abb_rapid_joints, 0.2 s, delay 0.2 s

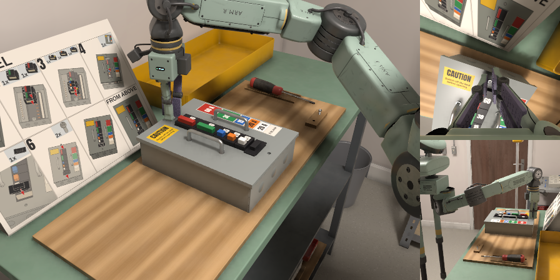R joints 47 110 -80 85 -70 101 26, 764 -10 105, 0 0 -100, 27 -96 0, 8. Torso joints 581. Base. Camera 300 608 548, 42 -71 -56, -86 -50 0
MoveAbsJ [47.0,110.2,-80.0,85.4,-70.3,100.7,26.3], vmax, fine, tool0;
g_MoveTo 7.8;
Set_torso [581.3];
Set_base [0.0,0.0,0.0];

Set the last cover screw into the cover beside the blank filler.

MoveAbsJ [47.0,110.4,-79.8,85.2,-70.2,100.9,26.2], vmax, fine, tool0;
g_MoveTo 22.8;
